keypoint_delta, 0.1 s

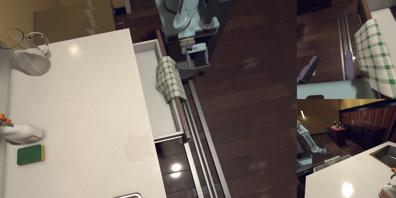R 166 813 500, 17 60 -78, -98 0 -22, 72. Base. Camera 1739, -4 93 38, 100 4 0

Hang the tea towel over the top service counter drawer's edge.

R493453504500500501500500501 B500500500
